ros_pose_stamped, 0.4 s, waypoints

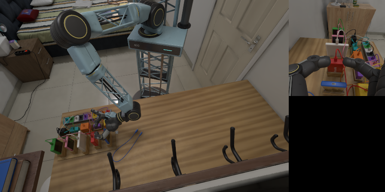R 700 -161 230, 47 -77 -43, -86 -51 -2, 27, tips 0 -26 158, 30 122 159, 0 24 161, -30 123 159. Camera 904 253 1016, -54 -21 -81, -31 95 -4
pose: {position: {x: 0.7004, y: -0.1610, z: 0.2304}, orientation: {x: 0.733, y: -0.422, z: 0.468, w: 0.256}}
gripper: {position: 0.0266}
thumb: {thumb_x: 0.0000, thumb_y: -0.0262, thumb_z: 0.1581}
index: {index_x: 0.0303, index_y: 0.1225, index_z: 0.1590}
middle: {middle_x: 0.0000, middle_y: 0.0237, middle_z: 0.1605}
ring: {ring_x: -0.0303, ring_y: 0.1225, ring_z: 0.1590}

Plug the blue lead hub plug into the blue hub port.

pose: {position: {x: 0.7002, y: -0.1606, z: 0.2306}, orientation: {x: 0.733, y: -0.422, z: 0.468, w: 0.256}}
gripper: {position: 0.0869}
thumb: {thumb_x: 0.0000, thumb_y: -0.0668, thumb_z: 0.1783}
index: {index_x: 0.0303, index_y: 0.1259, index_z: 0.1561}
middle: {middle_x: 0.0000, middle_y: 0.0634, middle_z: 0.1798}
ring: {ring_x: -0.0303, ring_y: 0.1260, ring_z: 0.1556}
